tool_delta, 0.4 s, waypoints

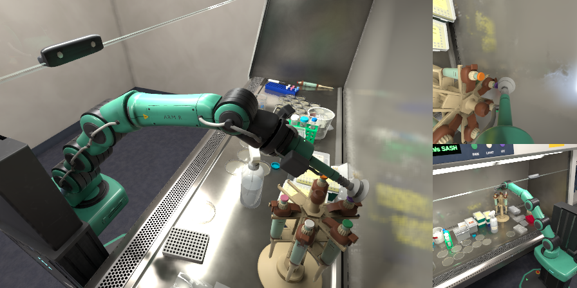R 255 330 261, 83 48 -30, 45 -88 -16, 40. Camera 660, -2 62 79, 100 3 0

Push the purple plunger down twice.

R516510468501503499500
